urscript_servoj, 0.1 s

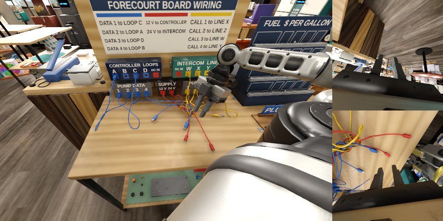R joints 84 105 -86 124 109 -80 -65, 282 -370 150, 5 34 -94, -99 14 0, 25. L joints 68 84 -55 129 68 -74 47, 445 329 242, 65 0 -76, 0 100 0, 27. Torso joints 444. Base. Head -40 43. Camera 104 -53 472, 56 -47 -68, -64 -77 0
servoj([1.4717, 1.8305, -1.4938, 2.1604, 1.8977, -1.3882, -1.1327]) # right
rq_move(197) # right
servoj([1.1916, 1.4593, -0.9578, 2.2560, 1.1880, -1.2835, 0.8160]) # left
rq_move(193) # left
set_torso([0.444])
set_base([0.000, 0.000, 0.0000])
set_head([-0.6958, 0.7505])

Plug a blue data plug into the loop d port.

servoj([1.4337, 1.7213, -1.5253, 2.0446, 1.8563, -1.3938, -1.3029]) # right
set_base([0.000, 0.000, 0.0003])
set_head([-0.6945, 0.7505])
